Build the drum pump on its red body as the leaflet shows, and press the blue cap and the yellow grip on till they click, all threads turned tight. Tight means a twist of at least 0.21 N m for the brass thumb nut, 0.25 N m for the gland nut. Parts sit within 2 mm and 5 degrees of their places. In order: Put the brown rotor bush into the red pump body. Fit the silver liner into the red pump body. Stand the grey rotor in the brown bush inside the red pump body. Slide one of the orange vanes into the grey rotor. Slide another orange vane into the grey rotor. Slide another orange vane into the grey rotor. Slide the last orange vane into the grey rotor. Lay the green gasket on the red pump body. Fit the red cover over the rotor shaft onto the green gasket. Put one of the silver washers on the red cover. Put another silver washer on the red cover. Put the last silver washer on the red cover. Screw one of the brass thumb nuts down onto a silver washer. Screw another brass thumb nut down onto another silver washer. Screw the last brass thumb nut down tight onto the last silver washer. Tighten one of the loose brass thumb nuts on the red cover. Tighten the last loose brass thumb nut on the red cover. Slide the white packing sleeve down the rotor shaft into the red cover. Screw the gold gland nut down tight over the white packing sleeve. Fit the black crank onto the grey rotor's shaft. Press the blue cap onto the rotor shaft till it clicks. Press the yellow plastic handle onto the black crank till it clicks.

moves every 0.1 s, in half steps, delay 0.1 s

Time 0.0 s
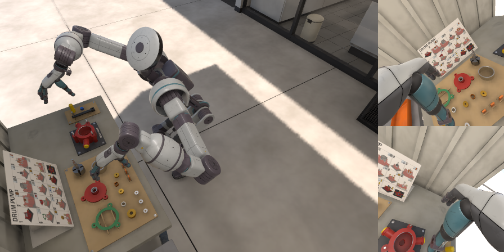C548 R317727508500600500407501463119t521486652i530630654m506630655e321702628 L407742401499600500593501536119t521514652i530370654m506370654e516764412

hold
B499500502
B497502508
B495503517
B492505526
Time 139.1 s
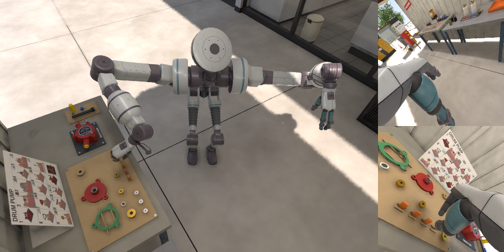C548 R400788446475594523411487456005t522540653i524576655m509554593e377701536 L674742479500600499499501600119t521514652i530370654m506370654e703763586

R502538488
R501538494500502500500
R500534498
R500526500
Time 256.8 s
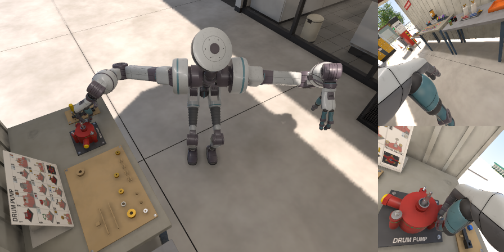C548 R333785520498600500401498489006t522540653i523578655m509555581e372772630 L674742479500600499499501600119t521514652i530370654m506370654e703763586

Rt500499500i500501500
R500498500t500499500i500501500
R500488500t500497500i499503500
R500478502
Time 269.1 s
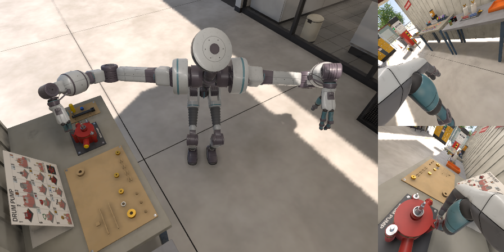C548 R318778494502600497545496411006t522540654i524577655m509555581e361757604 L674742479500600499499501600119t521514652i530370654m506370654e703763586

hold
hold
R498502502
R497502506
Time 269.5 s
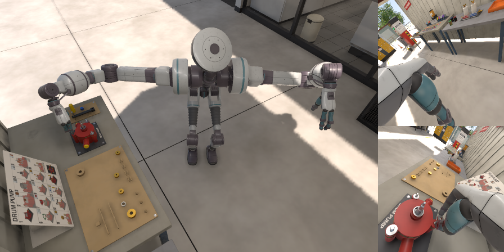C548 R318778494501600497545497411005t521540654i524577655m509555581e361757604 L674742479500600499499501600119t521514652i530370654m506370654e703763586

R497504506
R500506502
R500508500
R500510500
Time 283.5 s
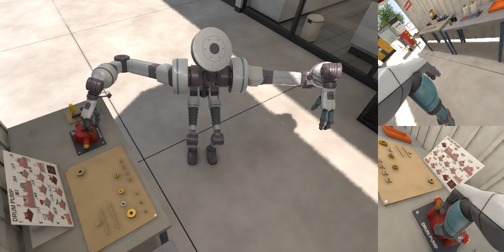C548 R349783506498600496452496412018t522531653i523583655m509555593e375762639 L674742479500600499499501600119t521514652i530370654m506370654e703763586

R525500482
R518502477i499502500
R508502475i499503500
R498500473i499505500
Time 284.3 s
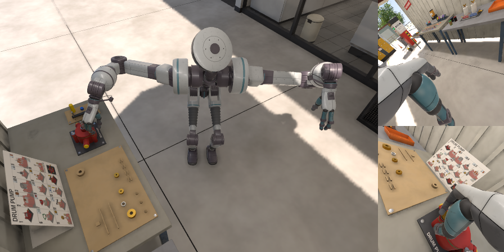C548 R353782497498600497453496412016t522531653i524581653m509555593e371760632 L674742479500600499499501600119t521514652i530370654m506370654e703763586

R464502510i497507501
R468502521i498501500
R479500527i499497500
R491498529i500495500
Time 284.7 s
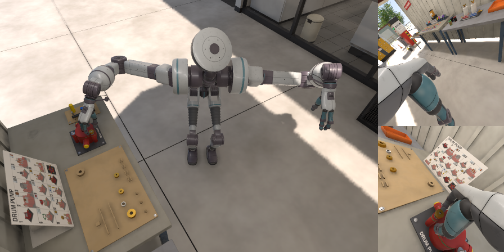C548 R346783499498600497453496412022t522531653i521593656m509555593e371760633 L674742479500600499499501600119t521514652i530370654m506370654e703763586

R501498529i500493499
R510500524i500492499
R519500519i501491499
R528500513i501490498
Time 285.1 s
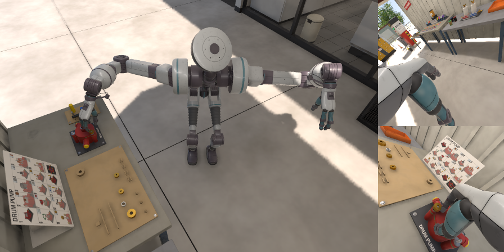C548 R346783505498600496452496412021t522531653i522590655m509555593e374762638 L674742479500600499499501600119t521514652i530370654m506370654e703763586

R532500501i500495499
R534500489i500496499
R525500482
R516502476i499502500
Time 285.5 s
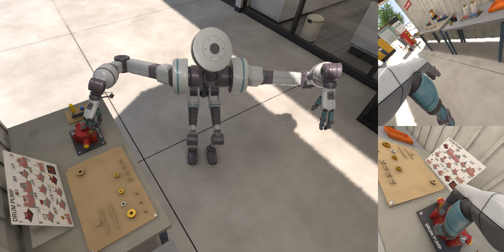C548 R353783505498600497453496412017t522531653i523581654m509555593e375762639 L674742479500600499499501600119t521514652i530370654m506370654e703763586

R509502473e487486482
R498500473i499504501
R488500476i498505501
R479500480i498508502
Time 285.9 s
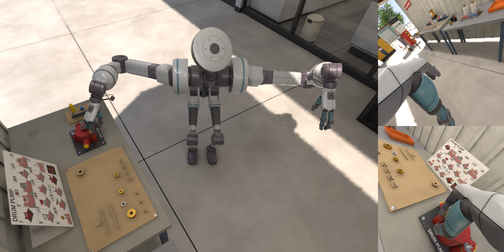C548 R354783499498600497453496412015t522531653i524578653m509555593e372760635 L674742479500600499499501600119t521514652i530370654m506370654e703763586

R471502489i498510502
R464502498i498511502
R462502512i497509501
R468502521
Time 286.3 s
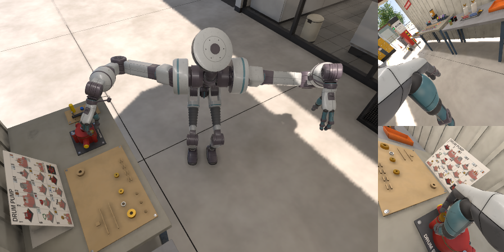C548 R349783497498600497454496412021t522531653i522590656m509555593e371760631 L674743479500600499499501600119t521514652i530370654m506370654e703763586

R481500519i499498499
R492500511i500495499
R499500504i500494499
Ri500493499
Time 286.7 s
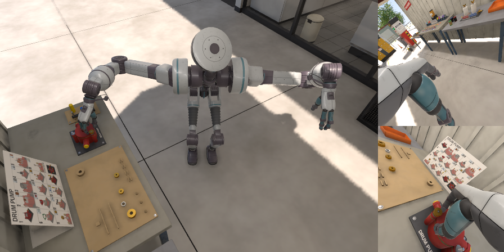C548 R345783500498600497453496412022t522531653i522592655m509555593e372761634 L674742479500600499499501600119t521514652i530370654m506370654e703763586

Ri500492499
R501500508i500492499
R501500518i500491499
R504498527i501490499
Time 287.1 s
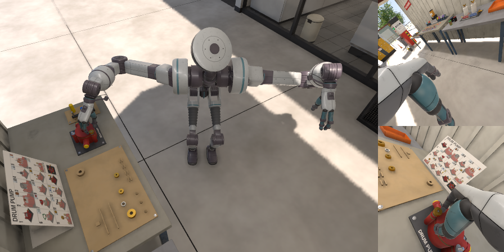C548 R345783501498600497453496412022t522531653i522591655m509555593e372761634 L674742479500600499499501600119t521514652i530370654m506370654e703763586

R514498527i501489498
R523500520i501489498
R529500511i500494499e509498520
R528500501i499499500
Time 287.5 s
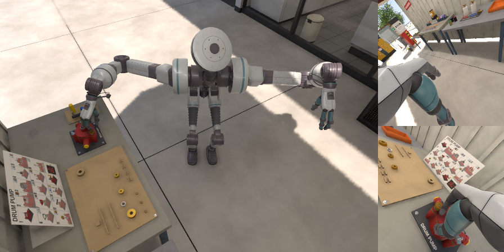C548 R348783506498600496452496412016t522531653i523580654m509555593e375762639 L674742479500600499499501600119t521514652i530370654m506370654e703763586

R528500492i499502501
R523502485i499505501
R516502478i499505501
R509500473i499505500
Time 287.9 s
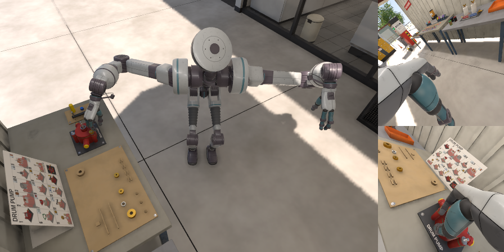C548 R354783504498600497453496412016t522531653i523581654m509555593e375762639 L674742479500600499499501600119t521514652i530370654m506370654e703763586

R499500471i499506500
R488502474i499507501
R479500480i499509501
R471500489i498510502
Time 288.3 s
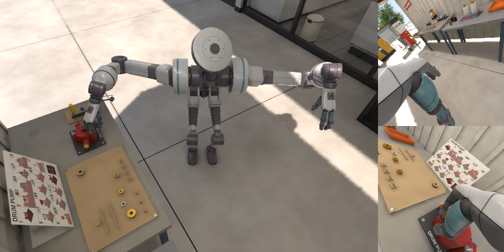C548 R354783498498600497453496412017t522531653i523581654m509555593e372761633 L674742479500600499499501600119t521514652i530370654m506370654e703763586

R466502498
R464502510i498504501
R470502519e507500517
R482500525i499496499e511500522
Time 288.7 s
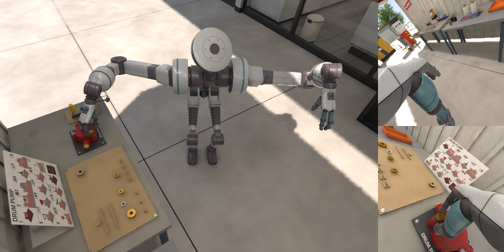C548 R347783498498600497453496412022t522531653i522592656m509555593e371761632 L674742479500600499499501600119t521514652i530370654m506370654e703763586

R491500529i500495499e513504522
R501500529i500493499e514504527
R512500524i501491499
R521498518i501491499
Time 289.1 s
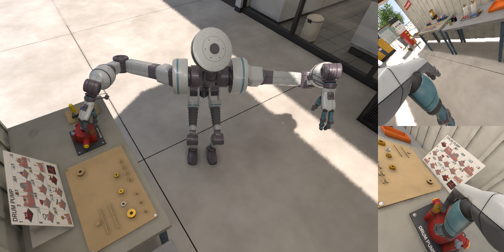C548 R345783504498600497452496412022t522531653i522592655m509555593e374761637 L674742479500600499499501600119t521514652i530370654m506370654e703763586

R529498511i501490498
R530500501i500495499
R532500491
R525500482500498500500i499500500
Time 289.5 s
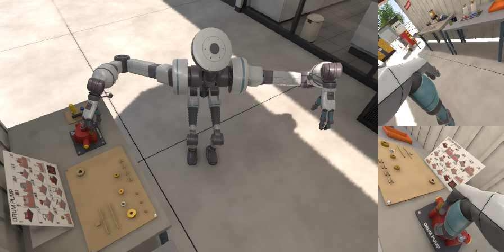C548 R351783506498600496452496412017t522531653i523581654m509555593e375762640 L674742479500600499499501600119t521514652i530370654m506370654e703763586

R518502477i499503501
R509502473i499504501
R498502473i499505501
R488500476i499506501
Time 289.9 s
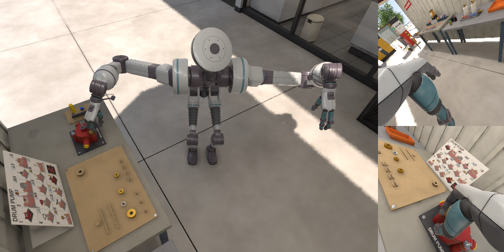C548 R355783500498600496453496412016t522531653i523580654m509555593e373761636 L674742479500600499499501600119t521514652i530370654m506370654e703763586

R479500480i499507501
R471502489i498508501
R466502498i498508501
R464502510i498506500e503496509
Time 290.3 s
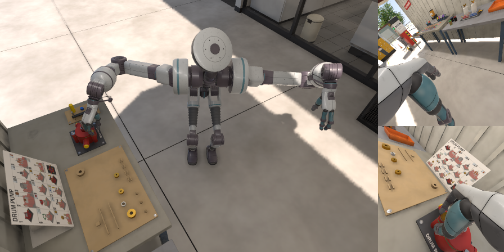C548 R351783496498600496454496411020t522531653i523587655m509555593e371761632 L675743479500600499499501600119t521514652i530370654m506370654e703763586

R470502521i499500500
R479500527i499497500
R491498529i500494500
R502500527i500492499
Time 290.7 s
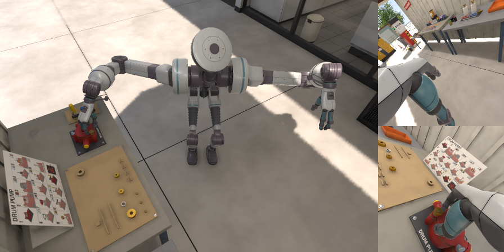C548 R345783501498600496453496412022t522531653i521592656m509555593e372761634 L674742479500600499499501600119t521514652i530370654m506370654e703763586

R512500524i500492499
R519500519i501490498
R528500513i501489498
R530500501i500495499
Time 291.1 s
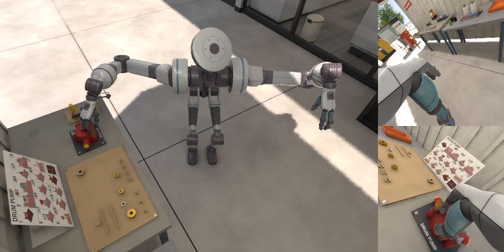C548 R347783506498600496452496412019t522531653i522586655m509555593e375762639 L674742479500600499499501600119t521514652i530370654m506370654e703763586

R532500489
R525500484i499502500
R518502477i499504501
R509500473i499505501e487490482
